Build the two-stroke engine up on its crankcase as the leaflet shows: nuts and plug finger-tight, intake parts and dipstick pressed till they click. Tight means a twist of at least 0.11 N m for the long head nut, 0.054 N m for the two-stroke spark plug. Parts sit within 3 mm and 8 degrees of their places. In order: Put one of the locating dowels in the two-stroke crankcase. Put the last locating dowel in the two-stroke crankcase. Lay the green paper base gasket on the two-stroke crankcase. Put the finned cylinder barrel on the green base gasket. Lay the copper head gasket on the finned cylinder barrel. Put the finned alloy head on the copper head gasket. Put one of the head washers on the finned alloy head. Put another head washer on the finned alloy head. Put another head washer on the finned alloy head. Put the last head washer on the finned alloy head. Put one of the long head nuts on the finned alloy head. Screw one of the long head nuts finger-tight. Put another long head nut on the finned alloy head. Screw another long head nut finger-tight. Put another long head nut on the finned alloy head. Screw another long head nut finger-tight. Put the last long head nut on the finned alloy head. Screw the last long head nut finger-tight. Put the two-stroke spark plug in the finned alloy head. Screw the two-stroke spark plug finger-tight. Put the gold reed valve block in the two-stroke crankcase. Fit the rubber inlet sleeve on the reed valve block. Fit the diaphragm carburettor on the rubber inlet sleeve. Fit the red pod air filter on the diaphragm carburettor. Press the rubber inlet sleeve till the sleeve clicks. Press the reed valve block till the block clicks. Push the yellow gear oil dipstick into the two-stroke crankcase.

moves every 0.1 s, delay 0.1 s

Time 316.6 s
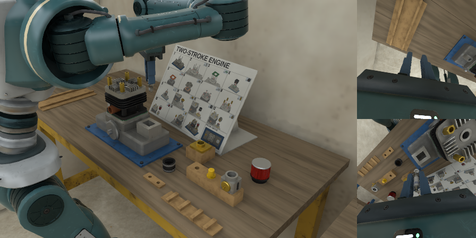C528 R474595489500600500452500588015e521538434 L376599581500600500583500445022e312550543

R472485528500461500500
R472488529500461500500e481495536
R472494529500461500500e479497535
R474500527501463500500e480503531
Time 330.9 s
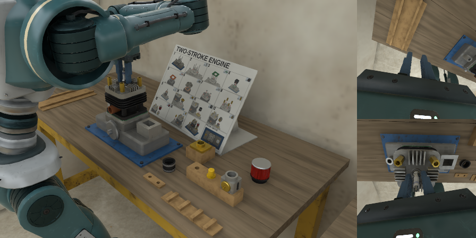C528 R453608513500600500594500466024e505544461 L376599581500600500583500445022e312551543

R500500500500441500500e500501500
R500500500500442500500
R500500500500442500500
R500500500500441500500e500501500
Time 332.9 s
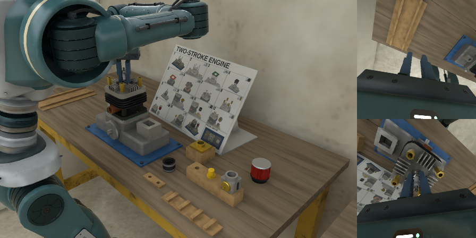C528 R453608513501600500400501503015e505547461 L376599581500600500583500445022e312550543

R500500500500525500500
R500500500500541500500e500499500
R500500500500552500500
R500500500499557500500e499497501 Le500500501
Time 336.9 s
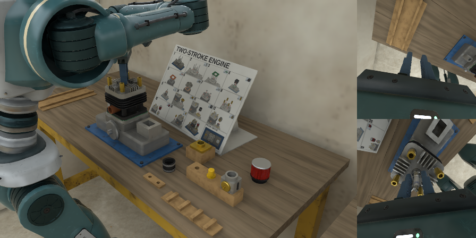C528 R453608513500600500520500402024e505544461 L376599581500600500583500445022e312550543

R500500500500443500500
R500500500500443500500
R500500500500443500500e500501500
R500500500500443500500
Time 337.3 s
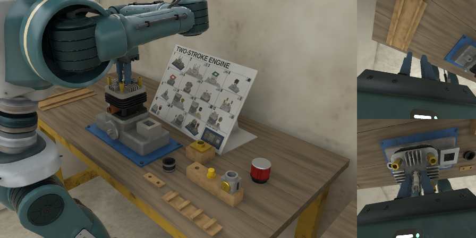C528 R453608513500600500586500450024e505545461 L376599581500600500583500445022e312550543

R500500500500443500500
R500500500500443500500e500500500
R500500500500444500500
R499500500500444500500
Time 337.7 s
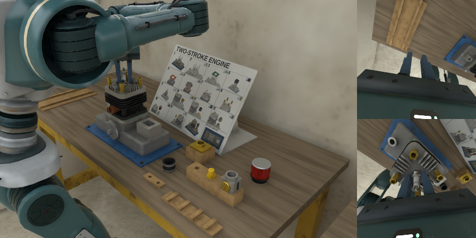C528 R453608513500600500595500531024e505545461 L376599581500600500583500445022e312550543

R499500500500444500500
R500500500500443500500e500501500
R501500500500444500500
R501500500500444500500
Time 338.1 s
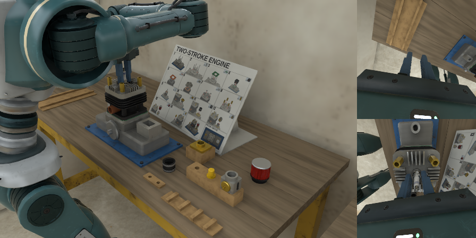C528 R453608513500600500540500591024e505546461 L376599581500600500583500445022e312550543

R500500500500444500500e500500500
R500500500500445500500
R500500500500455500500
R500500500500467500476
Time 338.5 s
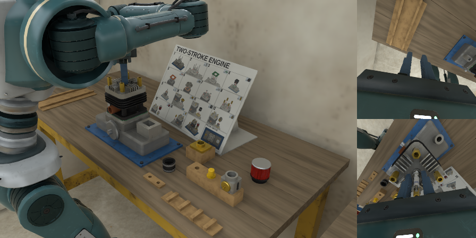C528 R453608513500600499466501594024e505546461 L376599581500600500583500445022e312550543

R500500500500483500500
R500500500500494500500
hold
R500500500500502500500
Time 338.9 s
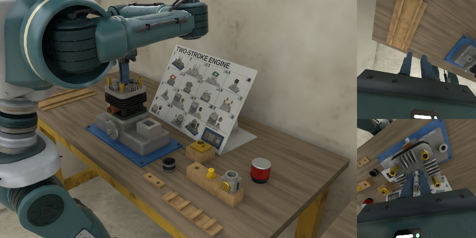C528 R453608513500600499451501587015e505547461 L376599581500600500583500445022e312550543

R500500500500512500500e500498500
R500500500500525500500
R500500500500541500500
R500500500500552500500e500498500
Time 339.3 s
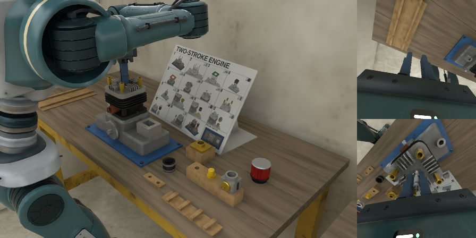C528 R453608513500600500485500599015e505547461 L376599581500600500583500445022e312550543

R500500500500557500500
R500500500500558500500e499498501
R500500500500558500500 Le500504500
R500500500500558500500e499498501
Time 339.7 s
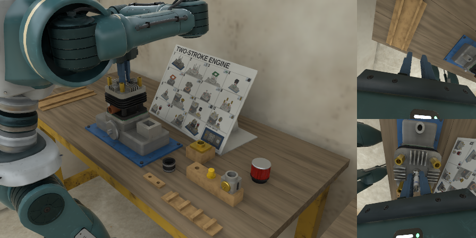C528 R453608513500600500564500577015e505546461 L376599581500600500583500445022e312550543

R500500500499559500500
R500500500500558500500e499497501
R500500500500558500500 Le500505500
R500500500499559500500e499498501
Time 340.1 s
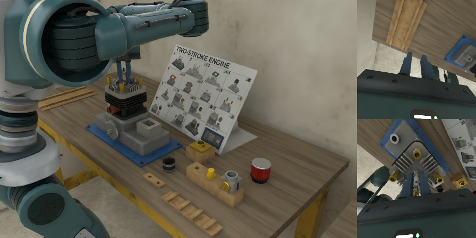C528 R453608513500600500600500500015e505545461 L376599581500600500583500445022e312550543

R500500500500559500500
R500500500500558500500e499496500
R500500500500559500500 Le500504500
R500500500500556500500
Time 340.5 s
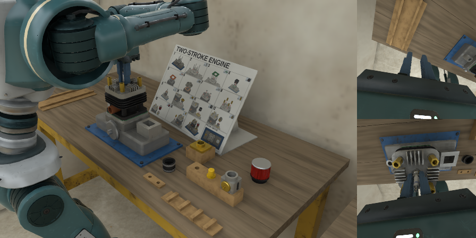C528 R453608513500600500565500424015e505544461 L376599581500600499583499445022e312551543

R500500500500547500500
R500500500500534500500
R501500500500520500500
hold
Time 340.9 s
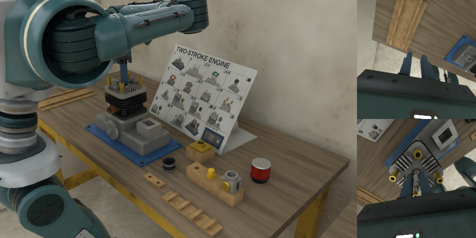C528 R453608513500600500519500402017e505543461 L376599581500600500583500445022e312550543

hold
R500500500
R500500500500500500515
R500500500500500500507
hold
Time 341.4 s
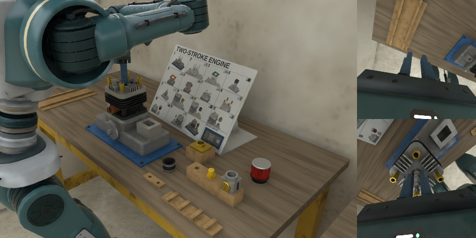C528 R453608513500600500518500402024e505543461 L376599581500600500583500445022e312550543

hold
hold
hold
R500490500
R500480500
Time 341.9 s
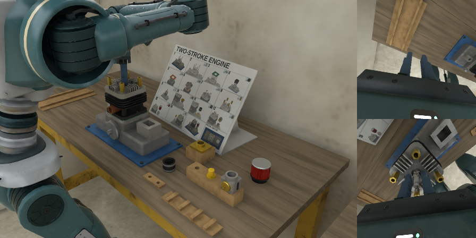C528 R453607513500600500518500402024e505543461 L376599581500600500583500445022e312550543

R500471500
R500468500
R504468498499498500500
R509471495499494500500
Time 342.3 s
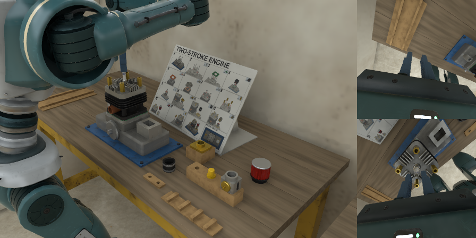C528 R453594513500600500519500402024e505536460 L376599581500600500583500445022e312550543

R521484489500485500500
R532499483500476500514
R542514478500470500500e527510464
R547525475500466500500e527514459
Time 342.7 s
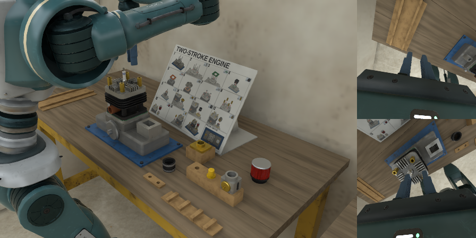C528 R466592506500600500549500413037e514537449 L376599581500600500583499445022e312551543

R548532474500464500500
R546535474500465500500
R545537475500466500500
R544538476500467499500
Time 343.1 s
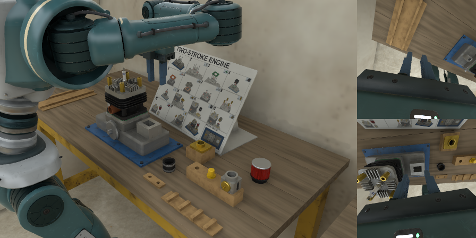C528 R486607495499600500586501448038e523546430 L376599581500600500583499445022e312551543

R543540477500468499500
R542542477500469499500e506514466
R540543478500470500500
R538543479500472500500
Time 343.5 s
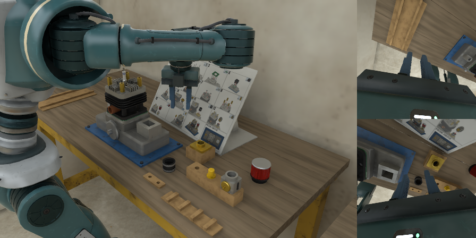C528 R504625485499600500600501492038e526553416 L376599581500600500583499445022e312551543

R533543482500475500500
R526539486500480499500
R516530491500487499500
R508520495500493499500
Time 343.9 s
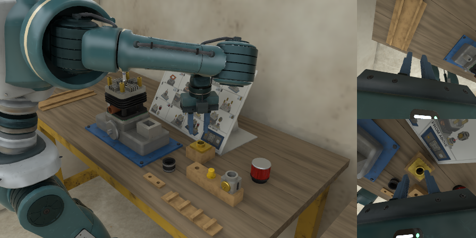C528 R515641479500600500598501521038e525560410 L376599581500600500583500445022e312551543

R503510499
R501503500
hold
hold
R500509500
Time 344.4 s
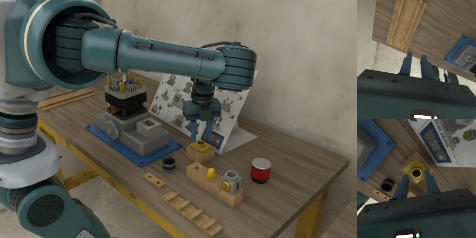C528 R516644478500600500597500523038e525561410 L376599581500600500583500445022e312551543

R500517500
R500515500e499504504
R500507500
R500502501
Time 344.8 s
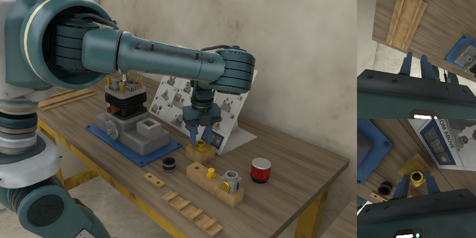C528 R516649478500600500597500523038e525563412 L376599581500600500583500445022e312551543

hold
hold
R500500500500500500462
hold
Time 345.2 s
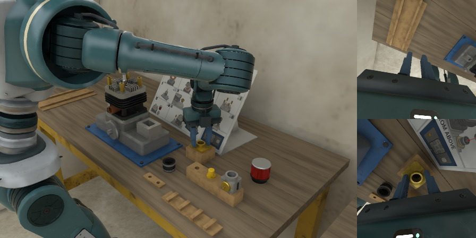C528 R516649479500600500597500523038e525563412 L376599581500600500583500445022e312551543

hold
hold
hold
hold
R500490500
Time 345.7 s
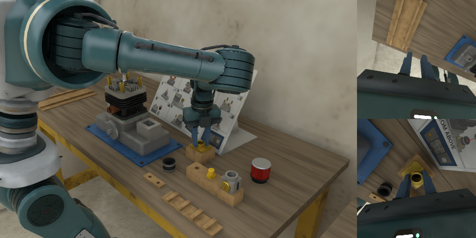C528 R516649478500600500597500523028e525563412 L376599581500600500583500445022e312551543

R500479500
R499469500
R496465501
R484461506
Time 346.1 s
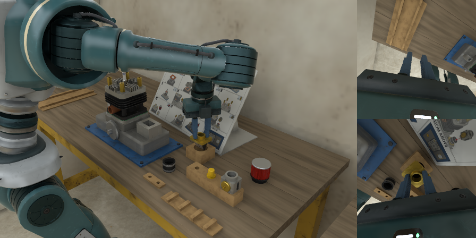C528 R515636479500600500597500523028e526558409 L376599581500600500583500445022e312551543

R469461510e502482509
R456463515e500484522
R448468518e498487531
R444476519
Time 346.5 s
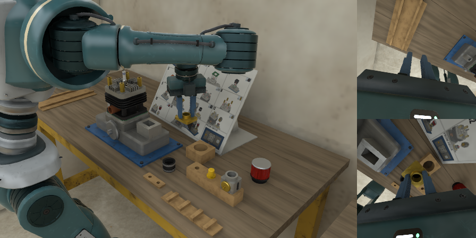C528 R498622484501600500597499523028e526552417 L376598581500600500583500445022e312550543

R443483519
R448493518
R457503515
R473511509
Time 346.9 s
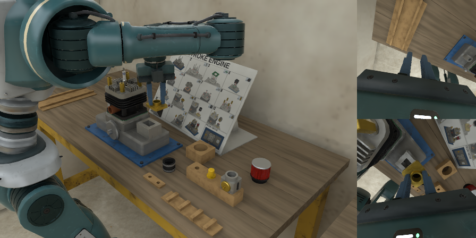C528 R476619492501600499597499523028e522552434 L376599581500600500583500445022e312550543

R487514504
R496509501
hold
R500500500
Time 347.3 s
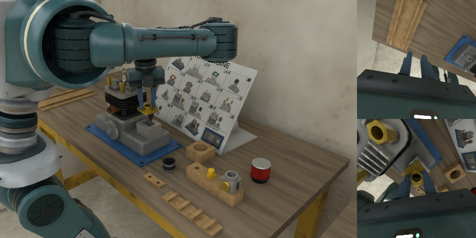C528 R473622493500600500597500523028e520554437 L376599581500600500583500445022e312550543

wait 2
R501501497502497502500
R503503494505495504500
R503504493506495505500e507502479
R502503494504496504500
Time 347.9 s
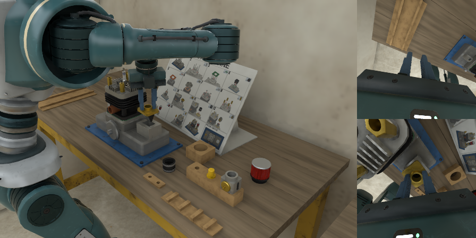C528 R474623491497600504596502528028e522555431 L376599581500600500583500445022e312551543

R501503497502498502500
R500504499
R500504499
R501502499
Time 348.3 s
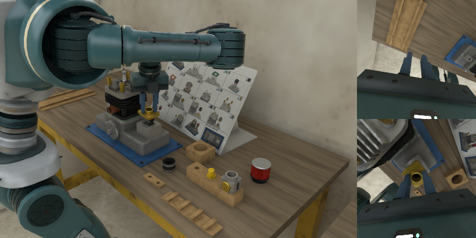C528 R474625490494600507595504530028e523556429 L376599581500600500583500445022e312551543

R501502500
R500503500
R499506501497500498500
R498508502495500495500
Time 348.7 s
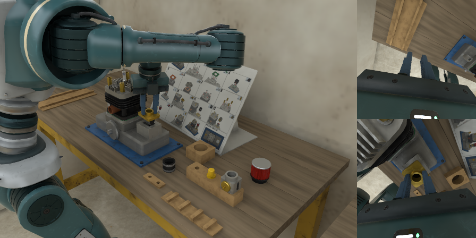C528 R474626490494600507595504530028e522557430 L376599581500600500583500445022e312551543

R498511502494500494500
R499512502496500496500
R499510501
R500507500
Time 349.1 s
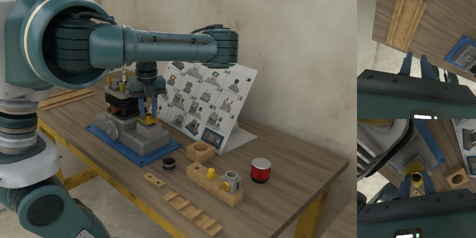C528 R474631491500600499595500530028e520559436 L376599581500600500583500445022e312551543

R500504500
hold
hold
hold
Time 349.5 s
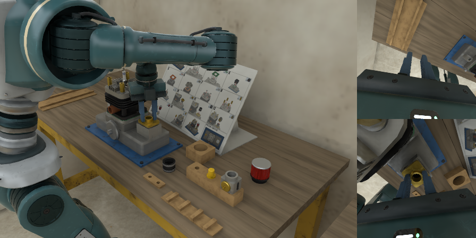C528 R473633491500600500595500530028e520559436 L376599581500600500583500445022e312551543

R499500500
R499501500
R500502500
R500503500
R500503500500500500500
R500504500
R500505500
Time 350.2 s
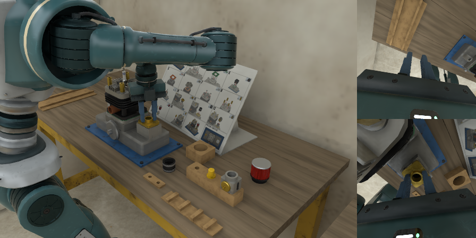C528 R474633491501600500595500530028e520560436 L376599581500600500583500445022e312551543

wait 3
R500503500
R500501500
R500499500
hold
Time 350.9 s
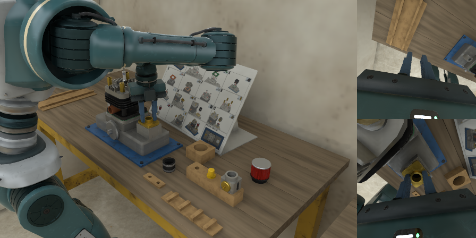C528 R474633491501600500595500530028e520560436 L376599581500600500583500445022e312551543

R500498500
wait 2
R500500500
R500502500
R500503500
R500503500500500500514
R500503500500500500508
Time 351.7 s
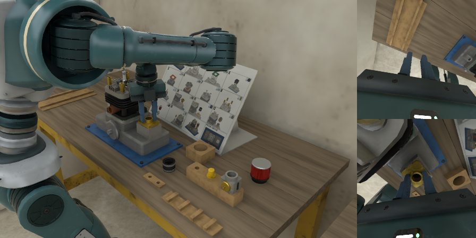C528 R474633491501600500595500530028e520560436 L376599581500600500583500445022e312551543

hold
hold
hold
hold
R499492500
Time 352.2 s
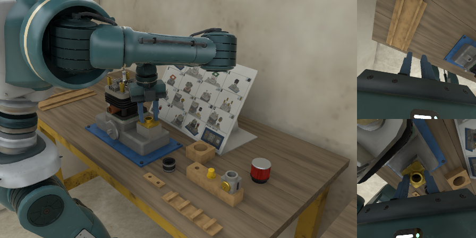C528 R474634491501600500595500530036e520560436 L376599581500600500583500445022e312551543

R500484498
R506482489e506487488
R513487478500502500500e510487475
R521497465500503500500
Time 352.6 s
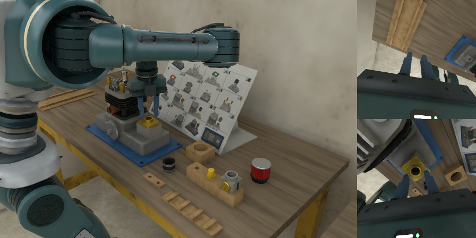C528 R476627486501600500596499529036e522555431 L376599581500600500583499445022e312550543

R526509456500503500514
R527523453500503500500
R525532457500503500500
R518538468500503500500
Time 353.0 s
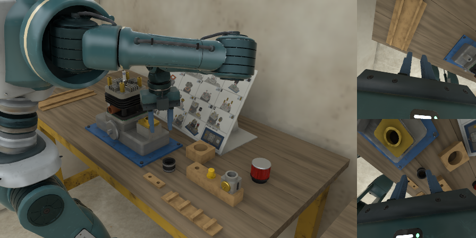C528 R487635467501600500597499525050e526558408 L376599581500600500583499445022e312550543

R511539479
R506532489e498510495
R503521496
R501510500
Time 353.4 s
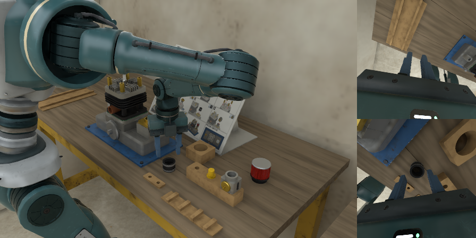C528 R490649462500600500597499523050e525563403 L376599581500600500583500445022e312550543

hold
R500500500
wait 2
R500507500
R500516500
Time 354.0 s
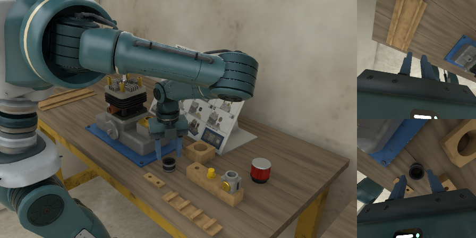C528 R490650462501600500597499523050e525564404 L376599581500600500583500445022e312550543

R500520500
R500519500
R500513500
R500506500
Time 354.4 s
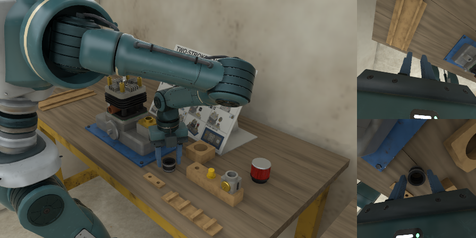C528 R490658461501600500597499523050e524568405 L376599581500600500583500445022e312550543

hold
hold
R500499500500500501460
R500499500500500501460
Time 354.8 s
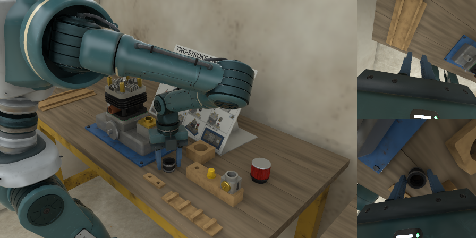C528 R490659462500600500597500523049e524568405 L376599581500600500583500445022e312550543

R500500500500500500460
R500500500500500500490
R500500500500500500490
R500500500500500500490
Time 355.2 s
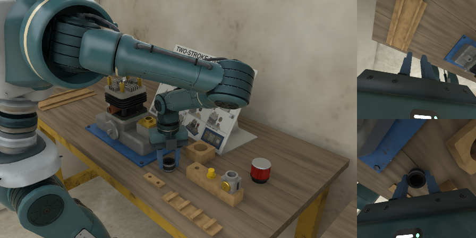C528 R490658461500600500597500523039e524568405 L376599581500600500583500445022e312550543

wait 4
R500492500
R500482501
R498470504
R496460509
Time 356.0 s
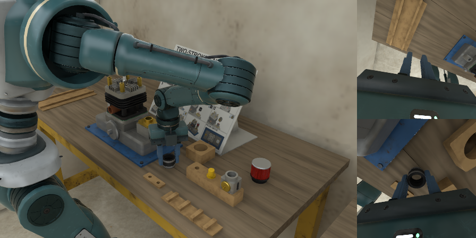C528 R490651462500600500597500523039e524565404 L376599581500600500583500445022e312550543

R491455517e504480514
R486455525e503480527
R482457532
R480462535
